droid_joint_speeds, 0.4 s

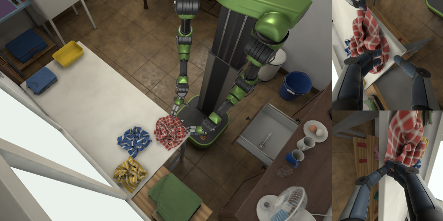R joints -39 -22 82 -8 -47 30, 351 -75 258, 79 21 -58, 56 15 82, 0, tips 0 -4 146, 12 4 147, -12 3 147. L joints -4 -16 86 4 -67 -58, 379 111 278, 35 -61 -71, -35 62 -71, 26, tips 0 22 145, 12 -21 146, -12 -21 146. Torso joints 843. Base. Camera 861 390 1827, -29 -31 -91, -68 73 -3

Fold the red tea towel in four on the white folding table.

[0.00, 0.00, 0.00, 0.00, 0.00, 0.00, 1.00, 0.000, 0.000, 0.000, 0.000, 0.000, 0.000, 0.000, 0.000, 0.000, 0.03, 0.09, -0.10, 0.00, 0.01, -0.04, 0.84, 0.000, -0.012, -0.003, 0.000, 0.007, -0.002, 0.000, 0.008, -0.002, 0.000, 0.000, 0.000, 0.000]
